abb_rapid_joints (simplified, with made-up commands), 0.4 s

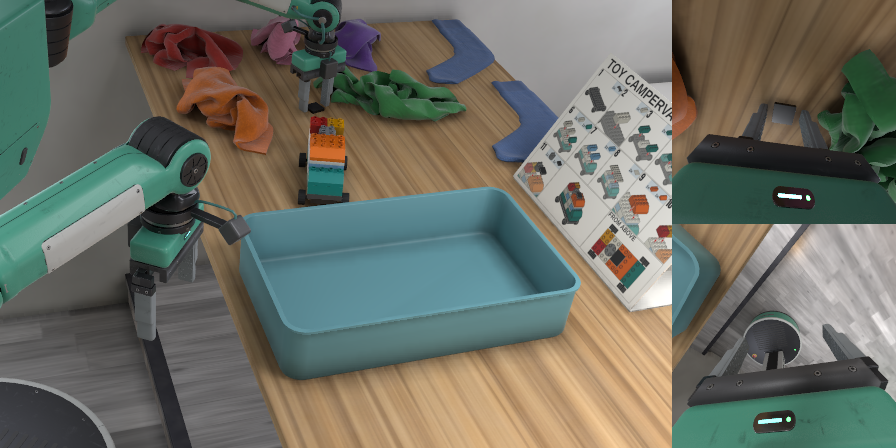R joints 104 48 -88 114 -76 97 -113, 505 -204 226, 0 0 -100, 0 -100 0, 110. L joints 79 92 -93 80 -87 76 -49, 423 748 15, 0 -1 -100, 59 81 -1, 48. Torso joints 575. Base. Camera 891 -1080 1025, -17 80 -57, 96 27 10
T_ROB_R: MoveAbsJ [104.3,48.3,-88.4,114.5,-76.2,97.1,-112.8], v10, fine, tool0;
T_ROB_R: g_MoveTo 110.0;
T_ROB_L: MoveAbsJ [79.2,92.2,-93.3,80.0,-86.6,76.3,-48.6], v10, fine, tool0;
T_ROB_L: g_MoveTo 47.6;
Set_torso [575.2];
Set_base [0.0,0.0,0.0];

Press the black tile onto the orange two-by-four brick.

T_ROB_R: MoveAbsJ [104.3,48.1,-88.4,114.3,-76.2,97.2,-112.8], v10, fine, tool0;
T_ROB_L: MoveAbsJ [78.3,91.8,-93.9,79.5,-86.1,74.8,-48.8], v20, fine, tool0;
